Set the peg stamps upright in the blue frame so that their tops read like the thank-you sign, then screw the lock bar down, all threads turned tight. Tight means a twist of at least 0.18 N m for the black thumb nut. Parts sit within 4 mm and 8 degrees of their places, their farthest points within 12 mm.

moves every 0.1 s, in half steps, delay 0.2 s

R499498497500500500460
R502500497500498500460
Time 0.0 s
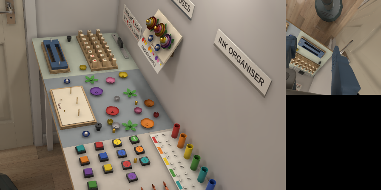C539 R363686623499600500432500573090e340572546

R508502498500496500460
R522510499500490500460
R534518502500484500468
R547528504500476500500
R560534507500470500500
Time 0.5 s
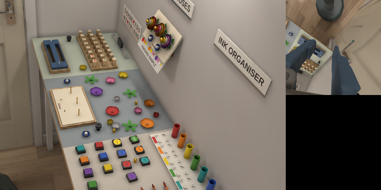C539 R366688623499600500428500570047e341572548

R568538508501464498500
R571540507501462498500
R574542506501462498500
R574542506501464498500
R573542508501464498500
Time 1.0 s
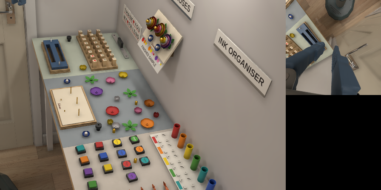C539 R383698626499600499411499546026e349576557

R573542508501462498500
R573542508501462498500
R573542508501462498500
R573542508501462498500
R573542508501462498500
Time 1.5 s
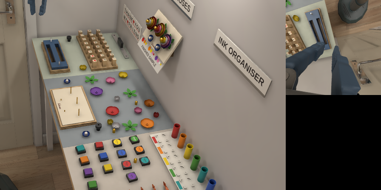C539 R402710628499600500401499514026e361583567

R572542510501462498500
R572542510501464498500
R570540509499464497500
R568540508499464497500
R562536506501468498500
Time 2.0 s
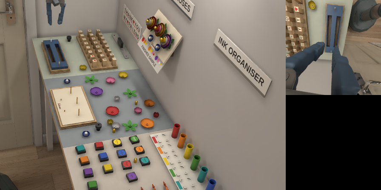C539 R421721631499600500402499480026e374594575

R552528504501474498500
R536518504501482498500
R521512501500488500500
R510506499500494500500
R504500500
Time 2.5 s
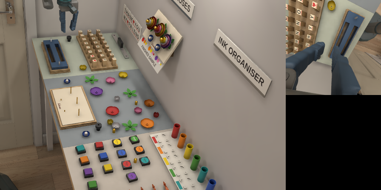C539 R435729633500600500410500457026e384604580

R500496500501500498500
hold
hold
B505502498
B516507492
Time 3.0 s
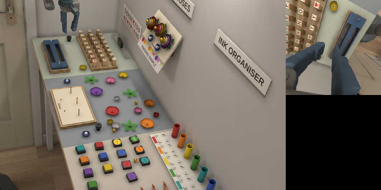C539 R436730633500600500411500455026e385605580

B531513484
B543517478
B549519475
B547518476
B539515481
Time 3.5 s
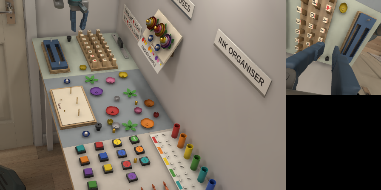C539 R448730642500600500408500460026e393606589

B525510488
hold
hold
hold
hold
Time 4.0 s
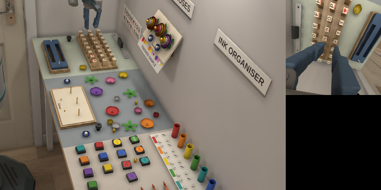C539 R460730649500600500407500464026e404605600

hold
hold
hold
R501504503
R505516508
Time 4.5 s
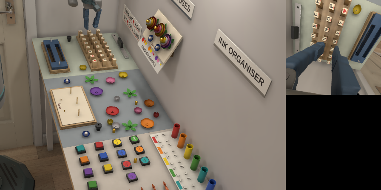C539 R460730649500600500407500464026e405605600

R510534518
R513546527
R516558534
R517560532
R513552525
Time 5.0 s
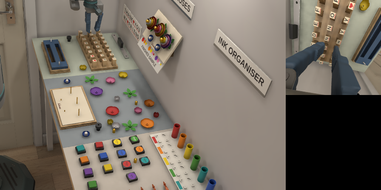C539 R463738653500600500407500464026e408611604

R508536514501502498500
R502520504
R500510500
hold
hold
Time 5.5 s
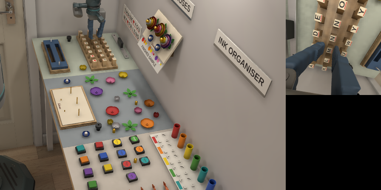C539 R466749658500600500406500465026e412623610

R499498497
hold
hold
R498498499
hold
hold
R499496497
R498494496
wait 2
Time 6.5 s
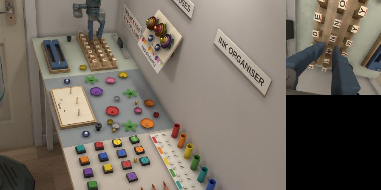C539 R466749658500600500406500465026e412623610

hold
R499510497
R498522496
R499528497
R501524498
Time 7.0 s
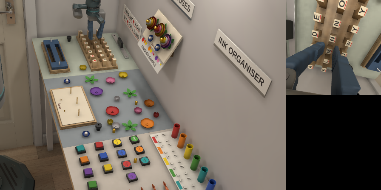C539 R466751658500600500406500465026e412623610

R501516498
hold
R498498499
R498498499500498500474
R498498499
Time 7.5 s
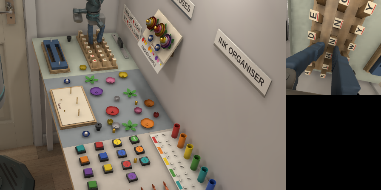C539 R466756658500600500406500465026e414627611

hold
hold
hold
hold
hold
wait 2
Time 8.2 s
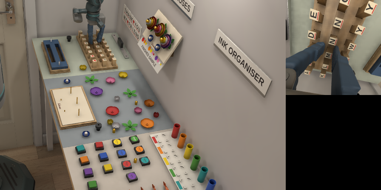C539 R466756658500600500407500464021e414627611

hold
R499486497
R499470497
R498446499
R495430497
R485432493
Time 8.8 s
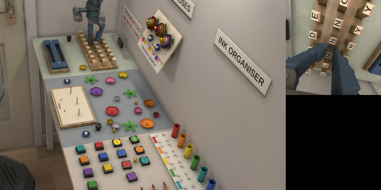C539 R466753658500600500407500464017e413625610

R468450482
R442474468
R420490459
R403498451501500503500
R396498448
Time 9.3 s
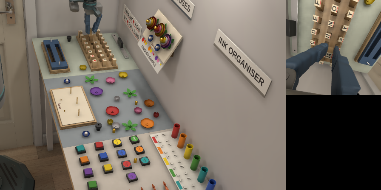C539 R460740655500600500407500464017e407613606

R395500445
R395500445
R395500445498500503500
R398500448
R412504456
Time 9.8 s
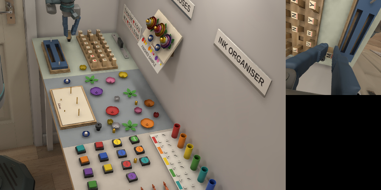C539 R433741642500600501407500464017e395599602

R430512468
R455524486499498502500
R475530498
R490524501
R497512498502500501500
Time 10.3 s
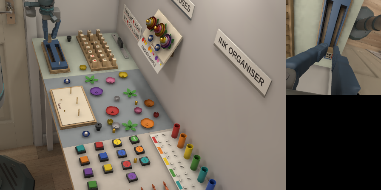C539 R413744633499600500407499464017e388594601

R499504497
hold
hold
hold
R500502496
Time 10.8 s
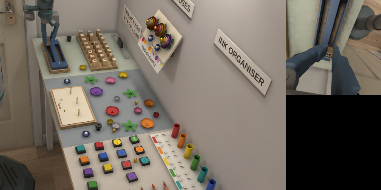C539 R412748633498600500407498464017e389597604

R503508495
R503514495
R501516498
R496518507
R493516512
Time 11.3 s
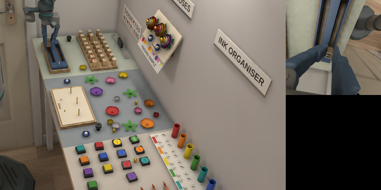C539 R413750633498600500407498464017e390598605

R493516512
R496514510
R497510505
R497504501500500500510
R497500498500500500509
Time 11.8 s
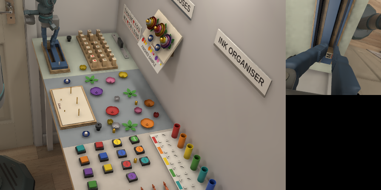C539 R412755636498600500407498464017e391602609

hold
hold
hold
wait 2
R499488497
R498478496
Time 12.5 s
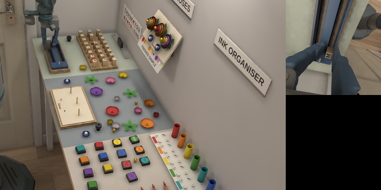C539 R411755636498600499407498464026e391603609

R500462496
R507454497
R527460498
R547476497
R571490495500502500500
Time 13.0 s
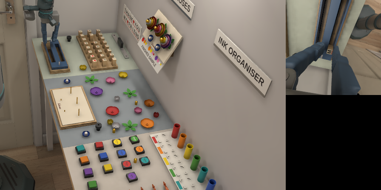C539 R412748636498600500407498464026e389598606

R589496497
R599498496
R602498496499500497500
R603498494
R602496496
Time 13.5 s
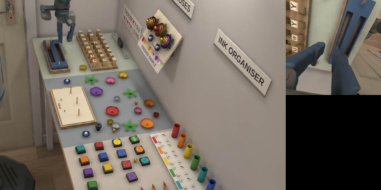C539 R433746635498600500407498464026e397600601

R595496496502500497500
R583500496
R561506496
R539512498
R517510499
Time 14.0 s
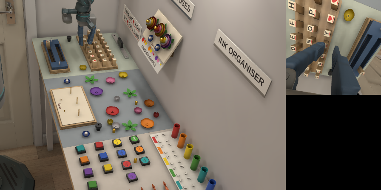C539 R458746634499600501407499464026e409608598

R503508499
hold
R498502499
hold
R498498499
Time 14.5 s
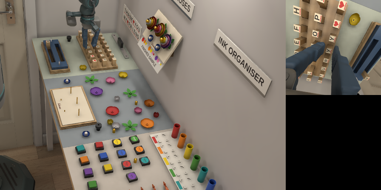C539 R461749634500600500407500464026e412611598

hold
hold
R498502499500502500500
R497510501
R497520501
R498524499
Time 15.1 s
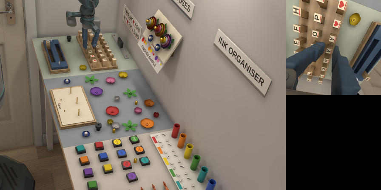C539 R461750634500600500406500465026e413612598

R501522498
R501516498
R500510500
R500504500
hold
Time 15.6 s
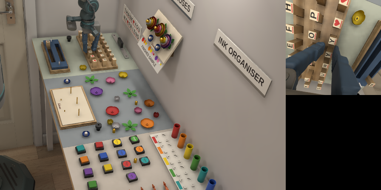C539 R462755634500600500406500465026e415616600

hold
R498496499500500500474
hold
hold
R498498499
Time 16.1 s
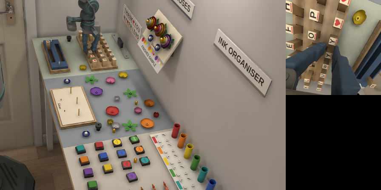C539 R462756634500600500406500465017e415616600

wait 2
R498486499
R498472499
R498446499
R494432498
R482434495
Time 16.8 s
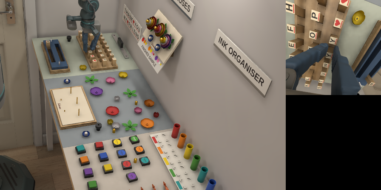C539 R462753635500600500406500465017e414614600

R462452493
R434476492
R408492489
R391500486499498502500
R385500484
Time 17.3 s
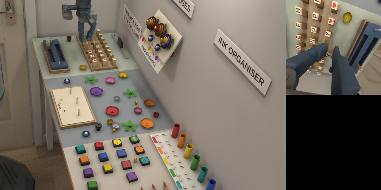C539 R454741634500600501406500465017e406603596

R384500486
R386500485
R401506487
R420512492500500504500
R448524500
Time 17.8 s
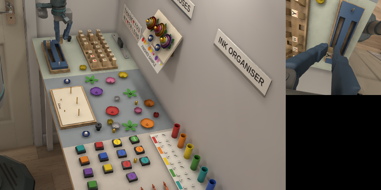C539 R425741630500600500407500465017e393594597

R473532505
R491526504
R497512501
R499502497
R499500497
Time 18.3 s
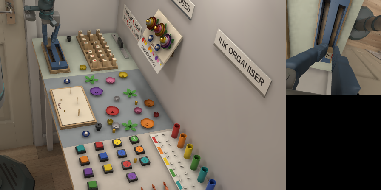C539 R413748631498600499407498465017e390596602

hold
hold
hold
R500504500
R500510500500498500500
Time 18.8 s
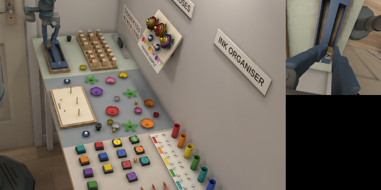C539 R413748631498600499407498465017e391597603

R499518502
R497520501
R496520502
R496520502
R499512502
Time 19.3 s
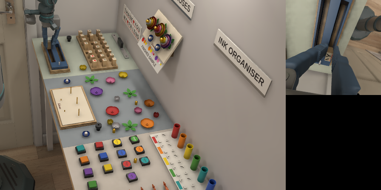C539 R413752631498600499407498464017e392599605

R500504500501500498510
R499500497501500498509
R497498498
hold
hold
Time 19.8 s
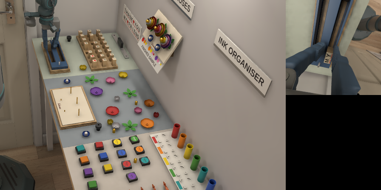C539 R413755632499600499407499464026e393602607

hold
R498488496
R498474496
R503458495
R513452494
R536464487
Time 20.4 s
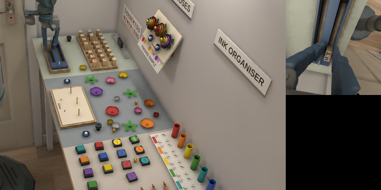C539 R413752632499600499407499464026e392600606

R559482481
R585494473500502500500
R600496469
R607496466
R607498466
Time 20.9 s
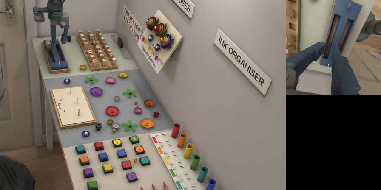C539 R427746628498600500407499464026e395597599

R608498467499500497500
R607498468
R602498470500502496500
R593500473
R568506479
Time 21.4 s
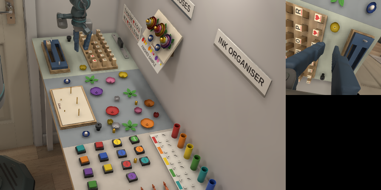C539 R455746619499600500407499464026e409603591

R544512487
R519512493
R506506499
R497502501
R497502501
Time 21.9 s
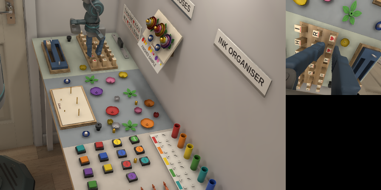C539 R469748615500600500406500465026e417609587

hold
hold
hold
R496502500
R496508500
R498518499
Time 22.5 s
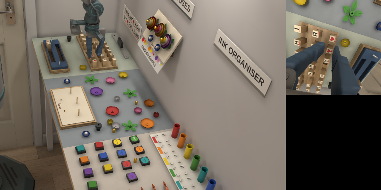C539 R469749615500600500406500465026e418609588

R500524500
R500524500
R500520500
R500512500
hold
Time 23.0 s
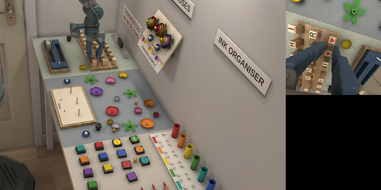C539 R469754615500600500406500465026e420613589

hold
R497498501500498500474
hold
hold
hold
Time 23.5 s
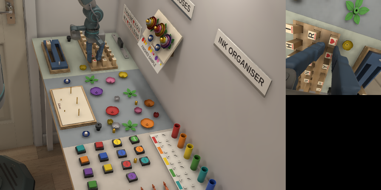C539 R469756615500600500407500464025e421614589

hold
hold
R498486499
R498474499
R498450499
R496434500
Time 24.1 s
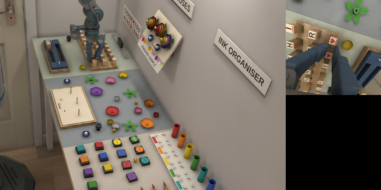C539 R469755615500600500407500464017e420614589

R486434500
R472448503
R447468509
R423486513
R402498516499500502500
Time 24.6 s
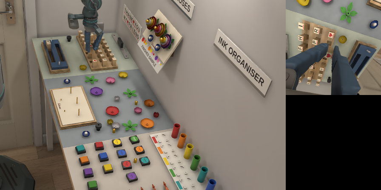C539 R466741616500600501407500464017e414604586

R392500517
R389500518
R389500518
R389500518501498503500
R392500517
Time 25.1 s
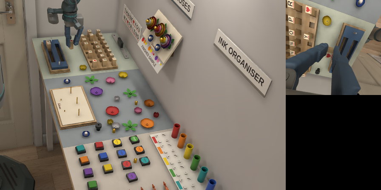C539 R440741620500600500407500465017e402596590

R409506516
R428514513501500503500
R456524513
R476530511
R491524506
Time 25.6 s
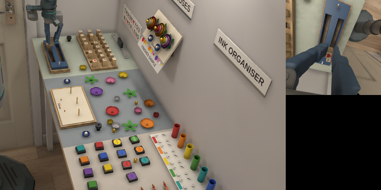C539 R417744625499600499407499464017e391593596

R497512501
hold
R499500497
hold
hold
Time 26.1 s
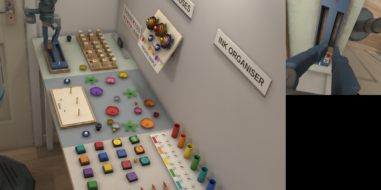C539 R415748626498600500407498464017e392596600

hold
R499504497
R498510499
R499518502
R498520503
R496522502
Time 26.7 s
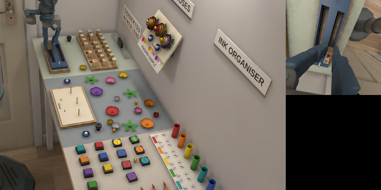C539 R415750627498600500407498464017e393597601

R496520502
R497512501
R500504500500500500510
R498500499500500500509
hold
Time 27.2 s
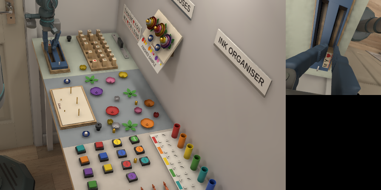C539 R415755628498600499407498464017e395601605

hold
R499496497
hold
hold
hold
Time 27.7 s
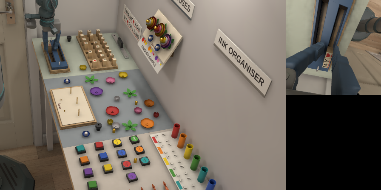C539 R415755628498600499407498464026e395601605

R497486498
R498472496
R504458498
R515452498
R541464502
R568482505
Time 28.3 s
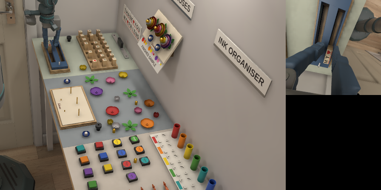C539 R415749628499600500407499464026e393598602

R595496508
R609498507501502498500
R616498507
R616496507
R617498510499500497500
